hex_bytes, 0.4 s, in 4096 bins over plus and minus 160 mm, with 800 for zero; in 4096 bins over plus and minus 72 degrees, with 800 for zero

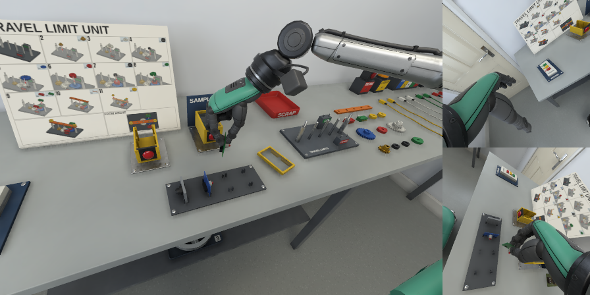R 33 268 326, 6 100 -1, -100 6 5, 0, tips 15 40 124, 24 52 125, 7 53 125, -9 41 58, -21 40 53. L -477 72 -84, 0 100 0, 35 0 -94, 96, tips 15 12 123, 21 -106 124, 4 -106 125, -13 -107 122, -28 -104 102. Base. Head -21 28. Camera 388, 6 67 74, 100 -9 0

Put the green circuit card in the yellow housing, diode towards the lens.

746C047B680082AB0AFFF8008008008008008008008008007F48097EE800800800800800800800800800000800800800800800800800800800800800800800800800800800800800800
